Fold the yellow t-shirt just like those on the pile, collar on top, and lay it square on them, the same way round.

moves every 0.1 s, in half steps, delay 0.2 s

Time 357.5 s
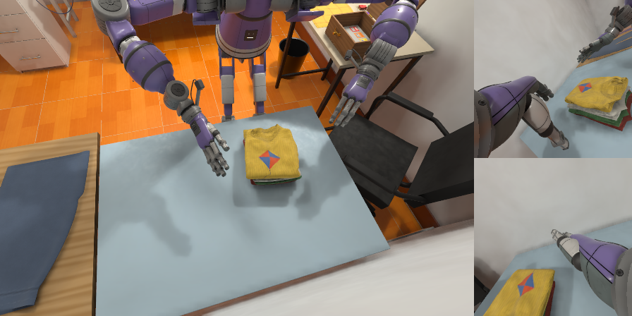C562 R502648345584554495495498400029t555604574i527643597m504653602r483645597e414596421 L587641371473590467546542578090t514506624i521401626m504401626r487400622e647590469

R518502502516522482500
R520502500516520482500e501538499
R520504500514520483500e500540500
R518502502514522483500e507540496
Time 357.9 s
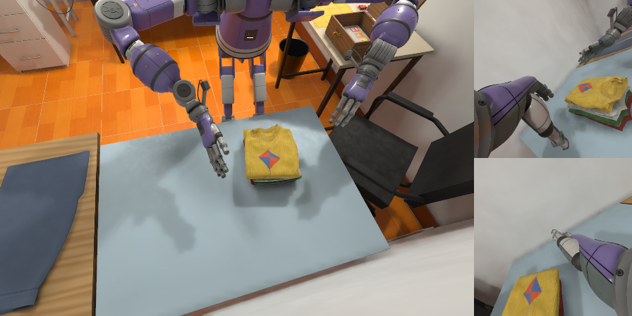C562 R506648345589544487480512403029t555604574i527643597m504653602r483645597e414602420 L587641371473590467546542578090t514506624i521401626m504401626r487400622e647590469

R520502500516522482500e509536494
R520502500517520483500e510534493
R520502500516520485500e513538493
R521502502514520483500e514536492
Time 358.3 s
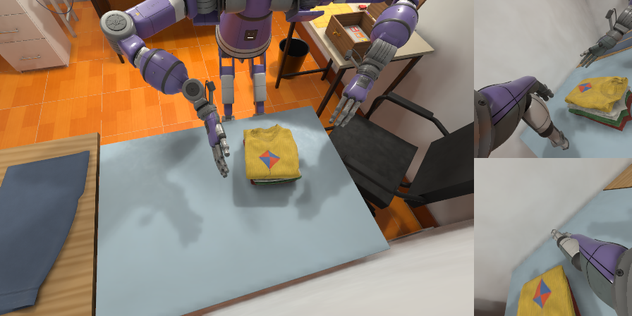C562 R510648344591535477467526409029t555604574i527643597m504653602r483645597e415610419 L587641371473590467546542578090t514506624i521401626m504401626r487400622e647590469

R521502502513520485500e517538492
R521508502511516489500e517536492
R520520500507508493500e518538493
R521534499e520546497
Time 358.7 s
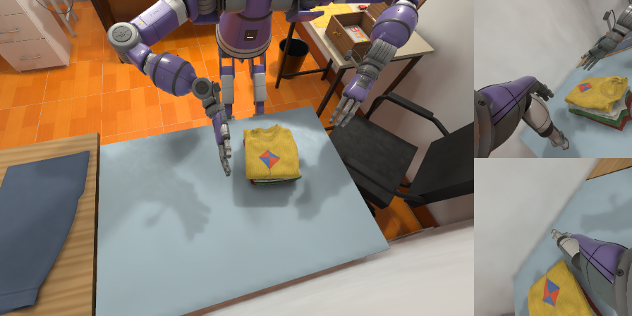C562 R515648344590528467458540418029t555604574i527643597m504653602r483645597e419618417 L587641371473590467546542578090t514506624i521401626m504401626r487400622e647590469

R521544499e520550500
R523548500e523552503
R527542502e527552502
R530526502e525544500
